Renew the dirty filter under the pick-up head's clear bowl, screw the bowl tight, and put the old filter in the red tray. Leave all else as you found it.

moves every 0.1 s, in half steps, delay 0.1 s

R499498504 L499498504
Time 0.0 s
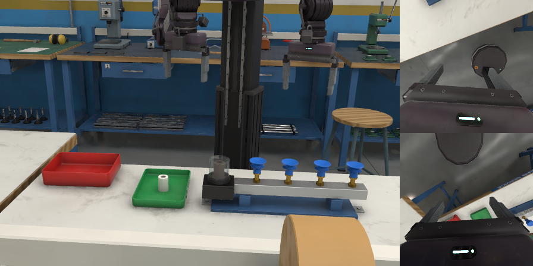C519 R490561547500600500587500451110e472537631 L573564526500600500413500549110e627450548

B502500502
B509498508
B517497517
B526495525
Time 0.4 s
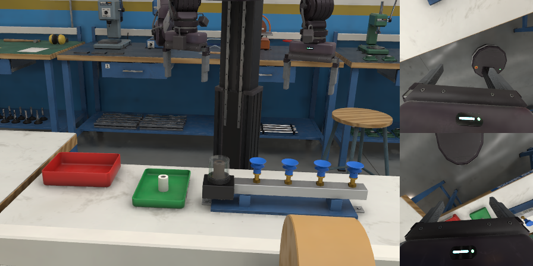C519 R491561546500600500588500453110e471537629 L573564525500600500412500547110e627450548

B534494532
L497500497 B540493538
B544493543
B548493546
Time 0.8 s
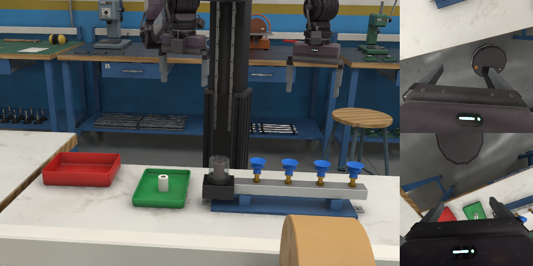C519 R490561529500600500593500462110e463537613 L574564518500600500407500538110e626450547

B550492548
B551492549
B549493548
B547493546
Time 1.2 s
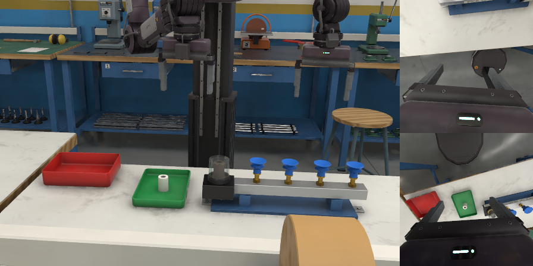C519 R493561506500600500597500476110e454537586 L578564508500600500403500524110e625450545

B544493542
B539493537
B532494531
B524496525
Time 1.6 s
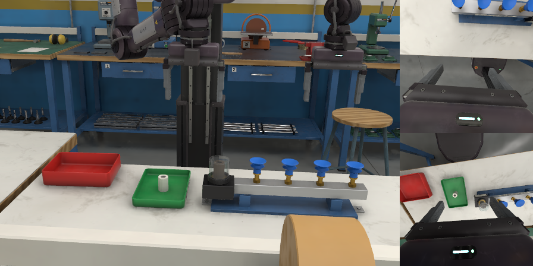C519 R497561488500600500599500489110e449537561 L582564500500600500401500511110e624449542

B517497517
R500498506 B508498508
hold
hold
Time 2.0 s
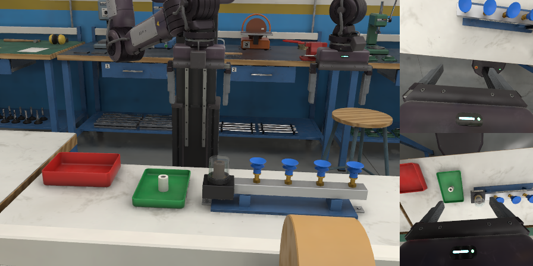C519 R500561482500600500600500493110e448537550 L584564497500600500400500507110e623449541

hold
hold
hold
hold
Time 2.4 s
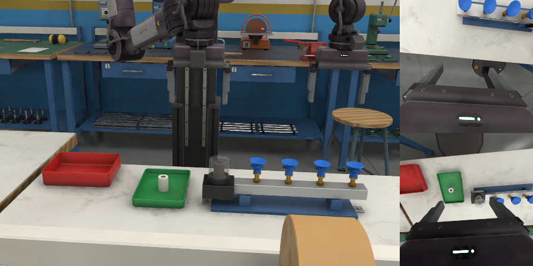C519 R500561483500600500600500493110e448537551 L584564498500600500400500507110e623450542

R499496497496498501500
R502492488489494501500
R506486475482488503500
R511482459473482504500
